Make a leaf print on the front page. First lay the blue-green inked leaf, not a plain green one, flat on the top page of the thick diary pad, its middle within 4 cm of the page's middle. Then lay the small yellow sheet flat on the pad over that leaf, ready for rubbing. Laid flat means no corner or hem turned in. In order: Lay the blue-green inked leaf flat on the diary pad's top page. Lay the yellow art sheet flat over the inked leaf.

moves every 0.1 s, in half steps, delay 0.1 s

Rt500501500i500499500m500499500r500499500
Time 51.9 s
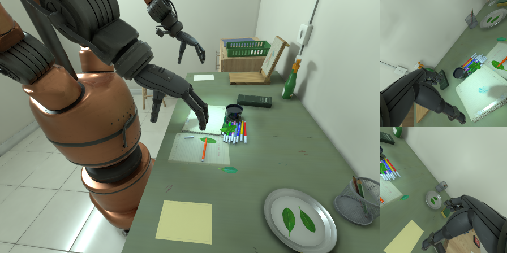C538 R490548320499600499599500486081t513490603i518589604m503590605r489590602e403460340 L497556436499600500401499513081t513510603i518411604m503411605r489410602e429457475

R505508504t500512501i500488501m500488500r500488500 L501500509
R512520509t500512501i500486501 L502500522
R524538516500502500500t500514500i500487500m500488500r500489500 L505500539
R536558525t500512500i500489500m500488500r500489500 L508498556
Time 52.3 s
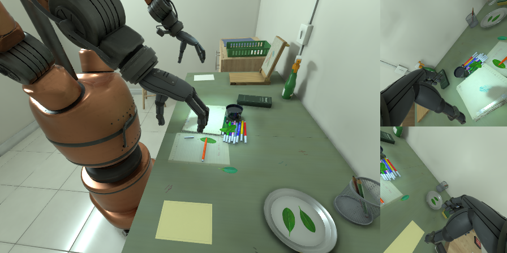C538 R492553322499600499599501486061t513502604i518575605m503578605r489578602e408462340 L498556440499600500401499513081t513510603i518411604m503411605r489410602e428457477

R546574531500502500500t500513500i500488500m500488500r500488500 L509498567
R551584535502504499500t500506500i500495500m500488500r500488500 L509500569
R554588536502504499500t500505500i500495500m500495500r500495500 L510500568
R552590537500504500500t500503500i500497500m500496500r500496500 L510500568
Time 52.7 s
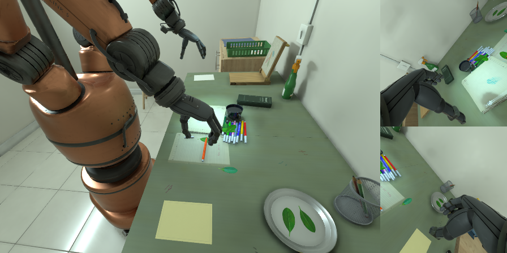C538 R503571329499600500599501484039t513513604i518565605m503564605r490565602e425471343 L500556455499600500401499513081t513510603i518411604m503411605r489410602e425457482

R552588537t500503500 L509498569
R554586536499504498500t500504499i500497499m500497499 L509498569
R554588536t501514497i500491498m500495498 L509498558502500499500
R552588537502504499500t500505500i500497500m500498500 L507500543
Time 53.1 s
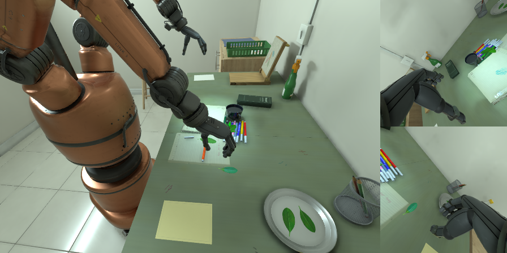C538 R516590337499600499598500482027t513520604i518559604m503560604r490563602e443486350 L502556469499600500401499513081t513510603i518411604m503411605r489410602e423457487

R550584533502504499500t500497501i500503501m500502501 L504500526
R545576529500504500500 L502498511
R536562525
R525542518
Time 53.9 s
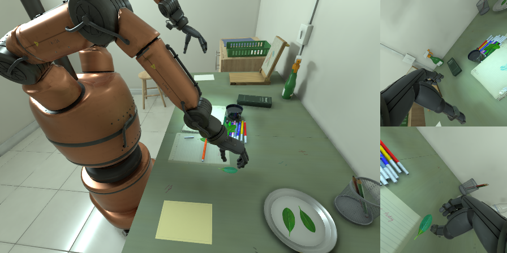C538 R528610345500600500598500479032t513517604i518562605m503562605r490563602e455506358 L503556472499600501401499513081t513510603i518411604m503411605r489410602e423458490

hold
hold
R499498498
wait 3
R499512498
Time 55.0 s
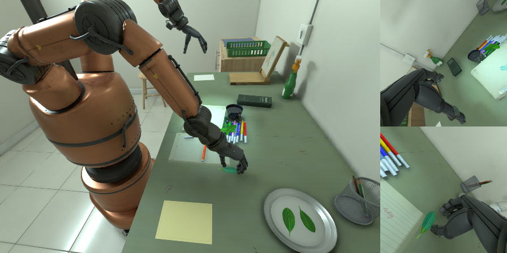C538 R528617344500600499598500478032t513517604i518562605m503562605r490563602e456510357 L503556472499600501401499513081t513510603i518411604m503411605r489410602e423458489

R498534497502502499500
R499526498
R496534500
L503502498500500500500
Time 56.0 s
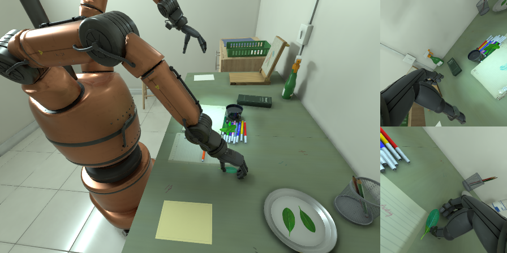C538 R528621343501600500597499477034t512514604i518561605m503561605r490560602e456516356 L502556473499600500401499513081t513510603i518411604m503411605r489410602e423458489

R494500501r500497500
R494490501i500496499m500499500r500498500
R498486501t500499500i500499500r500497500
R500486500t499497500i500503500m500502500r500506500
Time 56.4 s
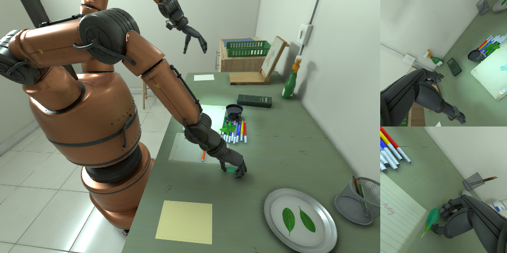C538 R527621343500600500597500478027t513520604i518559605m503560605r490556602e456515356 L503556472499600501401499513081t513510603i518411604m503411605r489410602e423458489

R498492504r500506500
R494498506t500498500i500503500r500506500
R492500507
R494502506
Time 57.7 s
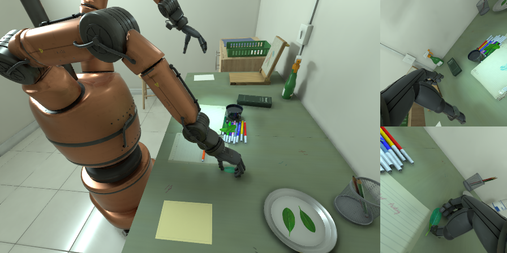C538 R527621345501600500597500478033t513516604i518561605m503562605r489562602e456514357 L502556473499600501401499513081t513510603i518411604m503411605r489410602e423458489

Ri500496500m500496500r500494500
Rt500505500i500496500m500496500r500496500
Rt500505500i500496500m500496500
Rt500501500i500498500m500499500r500498500
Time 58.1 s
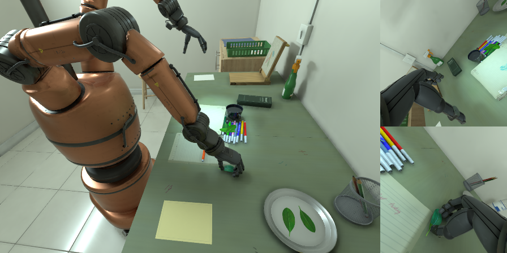C538 R526621345500600500597500478027t512517605i518557605m503556605r490555603e456514357 L502556473499600501401499513081t513510603i518411604m503411605r489410602e423458489

Rt500507499i500498500r500497500
Rt501508499i500498500m500499500
Rm500499500
Rt501507499i500498499r500499500
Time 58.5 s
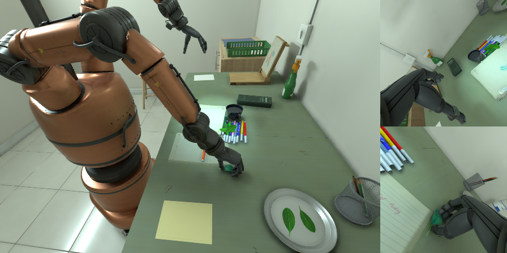C538 R527621345501600500597500478022t513520604i518555605m503555605r490552603e457514357 L502556473499600501401499513081t513510603i518411604m503411605r489410602e423458489

Rt500505499i500498499m500499500r500498500
Ri500498500m500498500
hold
Rt500503500
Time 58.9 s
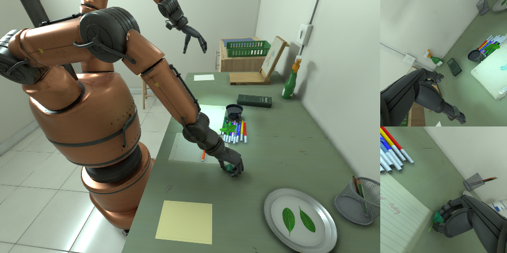C538 R527621345501600500597499478016t513524603i518553605m503553605r490550603e457515357 L502556473499600501401499513081t513510603i518411604m503411605r489410602e423458489

Ri500499500m500499500r500499500
Rt500503500i500498500m500499500
Rr500498500
R497504499t500501500m500499500
R497498499i500499500
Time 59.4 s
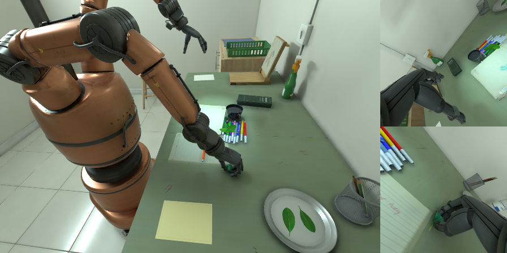C538 R527621345501600500597499477012t513527604i518551605m503552605r490548603e456514357 L502556473499600501401499513081t513510603i518411604m503411605r489410602e423458489

R498490501r500499500
R498478501t500499500
R500466500
R500458500
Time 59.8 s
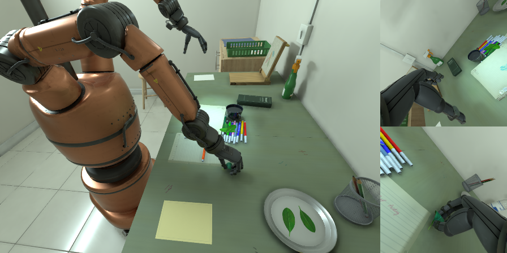C538 R526617345501600500597500477013t513526604i518551605m504551605r490547603e456511357 L502556472499600501401499513081t513510603i518411604m503411605r489410602e423458489

R500456500i500501500
R500462500
R500474500498498501500
hold
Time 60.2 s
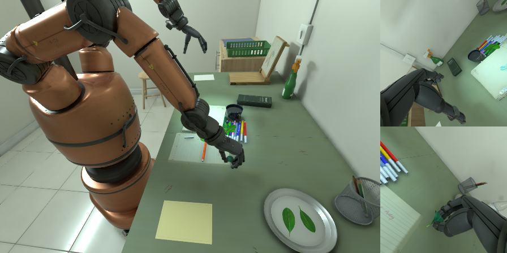C538 R526609345500600500598500478014t513525604i518552605m504551605r490547603e454504358 L502556472499600501401499513081t513510603i518411604m503411605r489410602e423458489

R500498500500500500500
R500500500
hold
R498496508
R497490523500496500500
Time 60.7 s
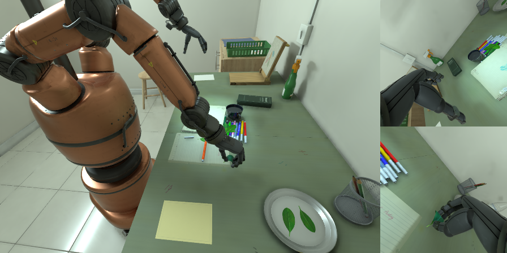C538 R526609345500600500598500478014t513525604i518552605m504551605r490547603e454503358 L502556472499600501401499513081t513510603i518411604m503411605r489410602e423458489

R493484544500492500500
R488480565500490500500
R487476584500488500500
R486480599500484500500
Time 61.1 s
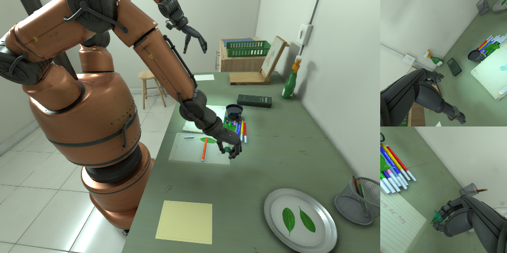C538 R525606354501600500598499483014t513525604i518552605m504551605r490547603e454500363 L502556472499600501401499513081t513510603i518411604m503411605r489410602e423458489

R485486604500482500500
R483492605501482502500
R482496606501482502500
R484498607500482500500
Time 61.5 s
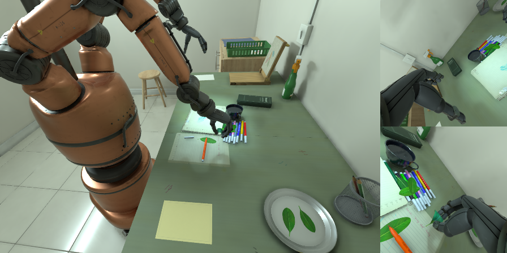C538 R521603379500600500600500497014t513525604i518552605m504551605r490547603e453494379 L502556472499600501401499513081t513510603i518411604m503411605r489410602e423458489

R483498605500482500500
R482500606500482500500
R484504602500482500500
R485510600501484502500
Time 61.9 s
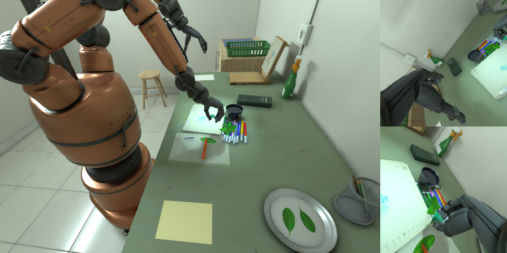C538 R518602400500600500600500509014t513525604i518552605m504551605r490547603e452493389 L502556472499600501401499513081t513510603i518411604m503411605r489410602e423458489

R486518594501486502500
R485530585500490500500
R488540570500494500500
R494544548
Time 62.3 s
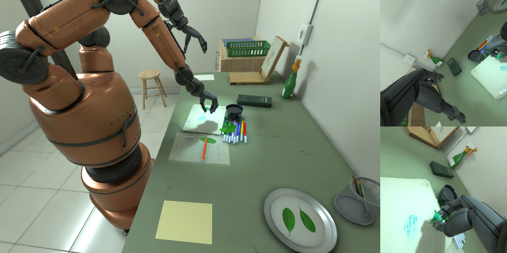C538 R515608423500600500598500520014t513525604i518552605m504551605r490547603e450500405 L502556473499600501401499513081t513510603i518411604m503411605r489410602e423458489

R495540526
R497532511
R499520503 L499498498
R499508498
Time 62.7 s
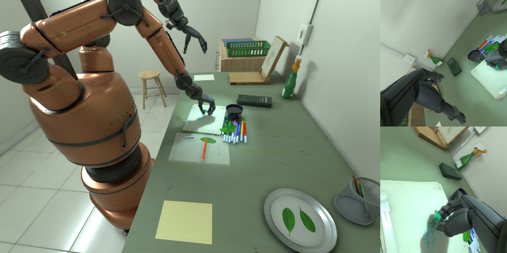C538 R514616428499600500598501521014t513525604i518552605m504551605r490547603e451506409 L502556472499600501401499513081t513510603i518411604m503411605r489410602e423458489

hold
hold
hold
Rt500498501i500503501m500500501r500499500
Rt499486503i500518501m500510502r500504501
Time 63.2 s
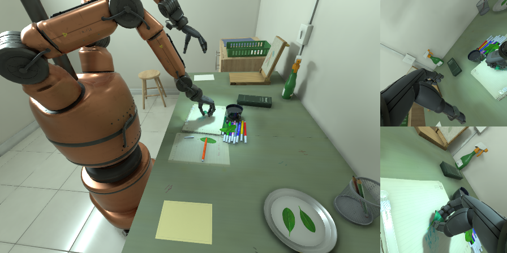C538 R514617428500600500598500521015t513525604i518552605m503552605r490547603e451506409 L502556472499600501401499513081t513510603i518411604m503411605r489410602e423458489

Rt499467500i500534498m499530500r499521502
Rt499457492i500545489m500546492r499545496
Rt500459483i500538485m500546485r500554486
Rt500475486i500522488r501539486
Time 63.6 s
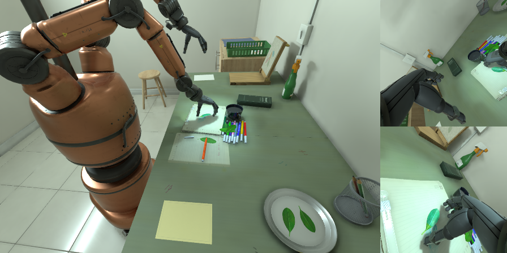C538 R514617428500600500598500521081t512482599i518598598m503596600r489589600e451506409 L502556472499600501401499513081t513510603i518411604m503411605r489410602e423458489

Rt501487490i500511492
Ri500505496m500505496r501508494
Ri500503498r500505496
R500492500t500505504i500496504m500495504r500495504
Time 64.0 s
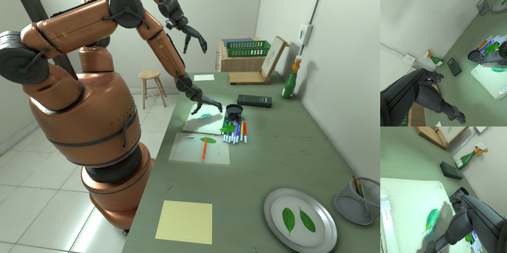C538 R514617428500600500598500521081t513469590i518610590m503610591r490610589e451506409 L502556472499600501401499513081t513510603i518411604m503411605r489410602e423458489

R500476500t500505504m500495504r500495504
R497460488i500495504m500495504r500495504
R491450466499502498500t500502502i500495504m500495504r500496503
R488452440499504498500i500495503
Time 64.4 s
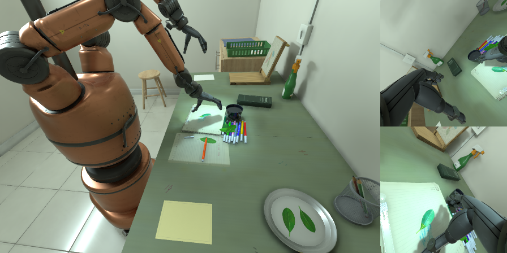C538 R514609425500600500598500520081t513474594i518604595m503604596r490604594e450499406 L502556472499600501401499513081t513510603i518411604m503411605r489410602e423458489

R483464417500506500500t500501501
R480474403498508501500t500502502
R478478399498508501500t500502501m500499500
R478480399500508500500t500510505i500494503m500495502
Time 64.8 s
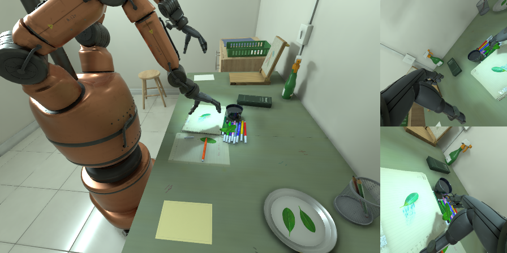C538 R509602404500600499599500515081t513477596i518600597m503601598r490602595e449489391 L502556472499600501401499513081t513510603i518411604m503411605r489410602e423458489

R477484398500508500500t500502500i500501499m500499500
R478490397498508501500t500509504i500497502m500497501
R478494397498508501500t500497498i500503499m500502499
R477498395500508500500
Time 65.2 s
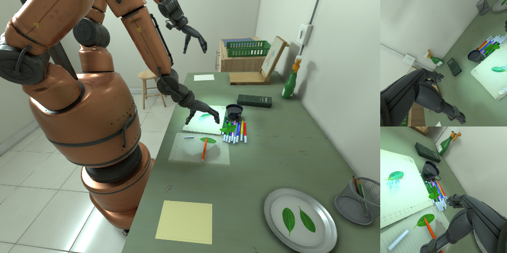C538 R504600381500600499600500508081t513483599i518598598m503599599r490602595e448485374 L502556472499600501401499513081t513510603i518411604m503411605r489410602e423458489

R478502397500508500500t500495498
R480506396500508500500
R478508397500508500500
R478506397499508498500
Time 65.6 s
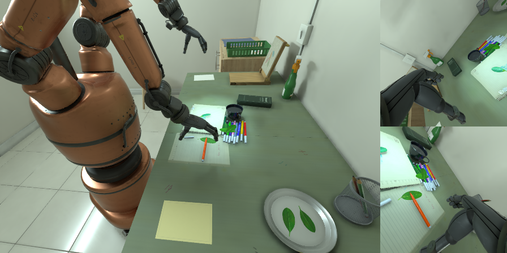C538 R499601358500600499600500502081t513479597i518600597m503600598r490602595e444485355 L502556472499600501401499513081t513510603i518411604m503411605r489410602e423458489

R478506397499508498500
R478506397498508501500
R477506395498510501500
R478506397499510498500
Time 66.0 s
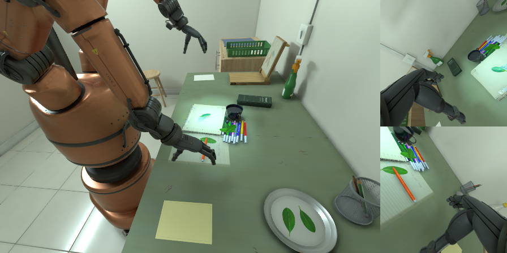C538 R494603335500600498600500496081t513479597i518600597m503600598r490602595e438487340 L502556472499600501401499513081t513510603i518411604m503411605r489410602e423458489

R477508395500508500500
R479506401500508500500
R481506409499508498500
R484504426499506498500
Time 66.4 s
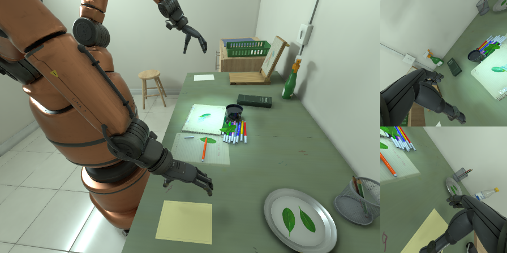C538 R489605314500600497599500490081t513479597i518600597m503600598r490602595e429492325 L502556472499600501401499513081t513510603i518411604m503411605r489410602e423458489

R487502447500504500500
R493500469
hold
R500500500
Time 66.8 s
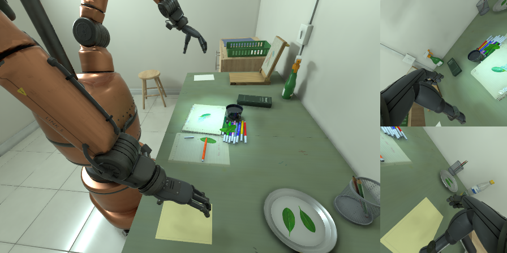C538 R488605306500600497599500488081t513479597i518600597m503600598r490602595e424494319 L502556472499600501401499513081t513510603i518411604m503411605r489410602e423458489

hold
hold
hold
R499516498
R501534497
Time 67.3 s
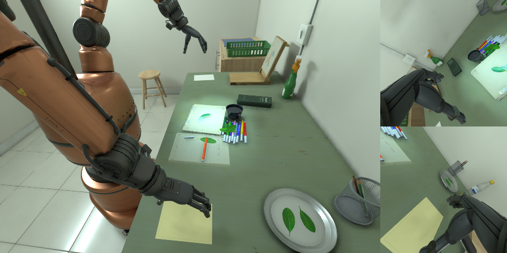C538 R487607306500600497599500488081t513479597i518600597m503600598r490602595e425495319 L502556472499600501401499513081t513510603i518411604m503411605r489410602e423458489

R501552495
R501562495 L500500500
R500556496
R499542498
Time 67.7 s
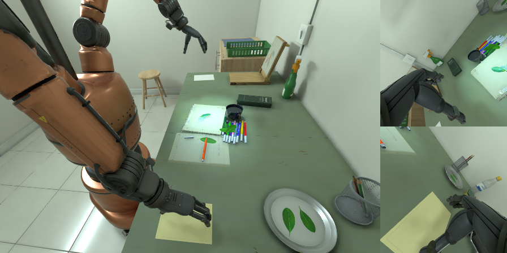C538 R488619305500600498599500488081t513479597i518600597m503600598r490602595e428506318 L502556472499600501401499513081t513510603i518411604m503411605r489410602e423458489

R500530500
R500520500
R498512501
hold
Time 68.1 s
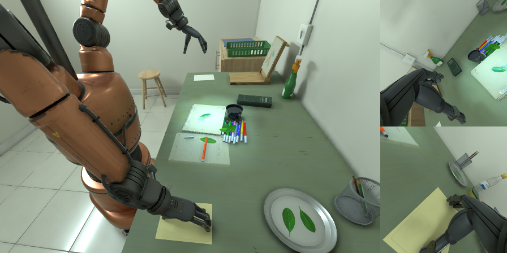C538 R488624305500600497599500488081t513478597i518600597m503601598r490602595e430510317 L502556472499600501401499513081t513510603i518411604m503411605r489410602e423458489

hold
Rt500508505i500490507m500489507r500488507
Rt500512507i500489507
Ri500485506m500488506r500488505
R497506499t500512505i500484504m500485504r500488502
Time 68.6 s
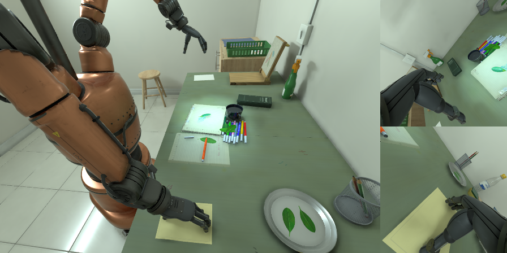C538 R488623305501600497599499488081t513482600i518592603m503597603r490591601e430509317 L502556473499600501401499513081t513510603i518411604m503411605r489410602e423458489

Rt500517504i500488502m500486502r500488500
Rm500488502r500495500
Ri500494500m500493501r500496500
Rt500507501m500494501
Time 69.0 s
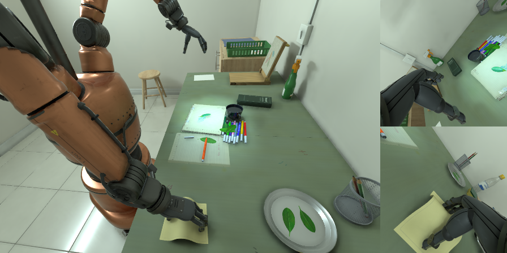C538 R488622305501600497599499488077t512493604i517580605m503585605r490580602e430509317 L502556473499600500401499513081t513510603i518411604m503411605r489410602e423458489

Rt501508501
Rm500494501
hold
Rm500494501
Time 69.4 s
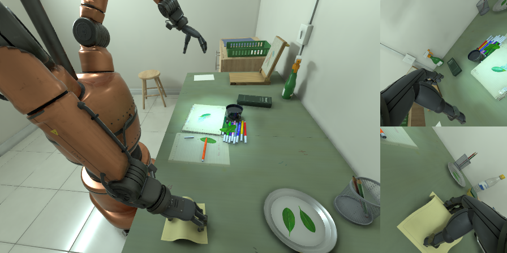C538 R488622305501600497599499488073t512495604i517578605m503583605r490578602e430509317 L502556473499600501401499513081t513510603i518411604m503411605r489410602e423458489

hold
Ri500497500m500498500r500496500
Rt501511502i500495501m500497501
Ri500494501
hold
R497512502t501510501m500497500
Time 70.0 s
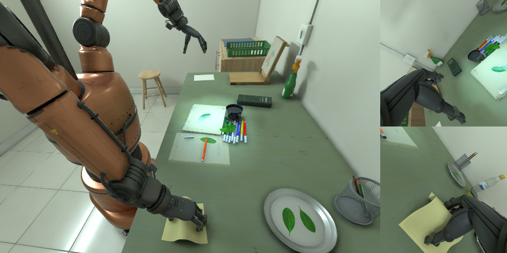C538 R488622305500600497599499488068t512498605i517575606m504582605r490574602e430509317 L502556473499600500401499513081t513510603i518411604m503411605r489410602e423458489

R497510502
R497508502
hold
R498506501t501507500r500499500
R498504501m500499500
